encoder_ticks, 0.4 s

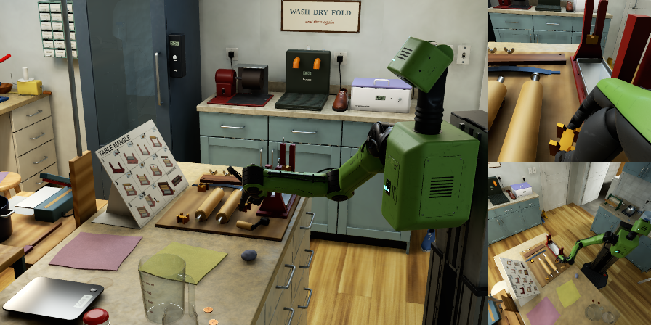R joints 8 47 97 -110 135, 416 -568 55, 34 -35 -87, -69 -72 2, 13, tips 15 27 124, 15 66 125, 7 44 64, -10 42 56. Torso joints 718. Base. Camera 675 1292 889, -13 -93 -34, -99 14 -1
2135,2585,3150,792,3580,13,15,27,124,15,66,125,7,44,64,-10,42,56,718,0,0,2048

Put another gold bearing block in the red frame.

2116,2574,3240,813,3471,0,17,51,116,19,41,116,7,45,63,-10,43,55,718,0,0,2048
